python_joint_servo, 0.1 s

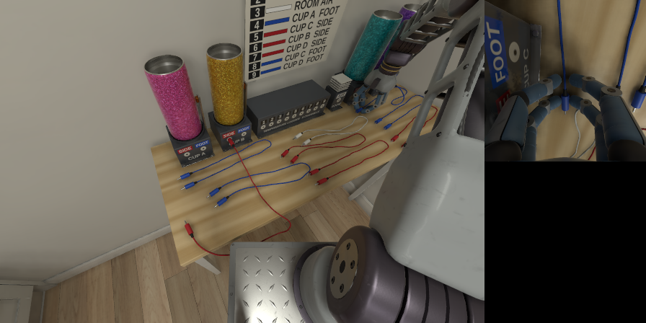R joints 27 51 74 0 54 117, 916 -305 15, 1 0 -100, -80 -60 -1, 10, tips 18 -12 147, 18 13 146, -18 13 146, -18 -14 147. Torso joints 353. Base. Head 0 55. Camera 303 190 493, 58 0 -82, 0 -100 0
arm.servo_j([0.463, 0.887, 1.298, 0.004, 0.949, 2.039])
arm.gripper.move(0.010)
arm.move_thumb(0.018, -0.012, 0.147)
arm.move_index(0.018, 0.013, 0.146)
arm.move_middle(-0.018, 0.013, 0.146)
arm.move_ring(-0.018, -0.014, 0.147)
torso.move(0.353)
base.move(0.000, 0.000, 0.000)
head.move(0.000, 0.957)

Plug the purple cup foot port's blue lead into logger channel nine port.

arm.servo_j([0.461, 0.893, 1.298, 0.000, 0.945, 2.042])
arm.gripper.move(0.000)
arm.move_thumb(0.018, -0.005, 0.144)
arm.move_index(0.018, 0.003, 0.142)
arm.move_middle(-0.018, 0.002, 0.142)
arm.move_ring(-0.018, -0.004, 0.142)
